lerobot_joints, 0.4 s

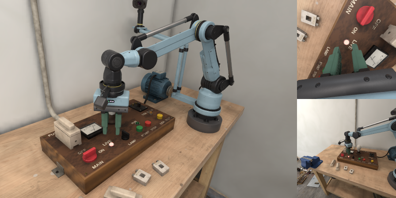R joints 15 34 108 0 90 123, 460 -128 1004, 0 0 -100, 67 -75 0, 27. Camera 784 238 1340, -73 -54 -42, -62 78 9
{"j1.pos": 15.4, "j2.pos": 34.0, "j3.pos": 108.4, "j4.pos": -0.2, "j5.pos": 89.9, "j6.pos": 122.9, "grip.pos": 29}

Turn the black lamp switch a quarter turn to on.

{"j1.pos": 17.1, "j2.pos": 24.1, "j3.pos": 116.0, "j4.pos": 0.0, "j5.pos": 90.2, "j6.pos": 82.9, "grip.pos": 29}
